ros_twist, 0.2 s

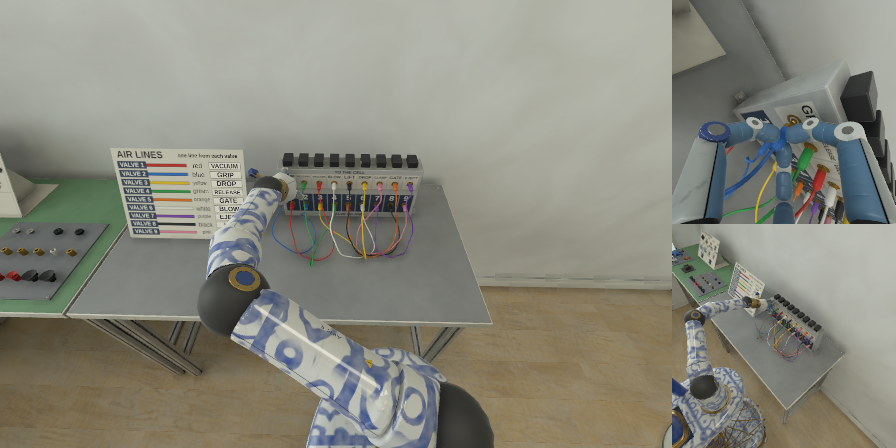R 708 308 1010, 79 -1 -61, 29 -87 40, 10, tips 0 -14 131, 10 5 131, -12 7 131. Base. Head 0 48. Camera 19 151 1594, 67 0 -74, 0 -100 0

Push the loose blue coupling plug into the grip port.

twist: {linear: {x: 0.025, y: -0.002, z: 0.000}, angular: {x: 0.00, y: 0.00, z: 0.00}}
gripper: {position: 0.000}
thumb: {thumb_x: 0.000, thumb_y: 0.000, thumb_z: 0.000}
index: {index_x: 0.000, index_y: 0.000, index_z: 0.000}
middle: {middle_x: 0.000, middle_y: 0.000, middle_z: 0.000}
cmd_vel: {linear: {x: 0.000, y: 0.000}, angular: {z: 0.00}}
head: {pan: 0.00, tilt: 0.00}
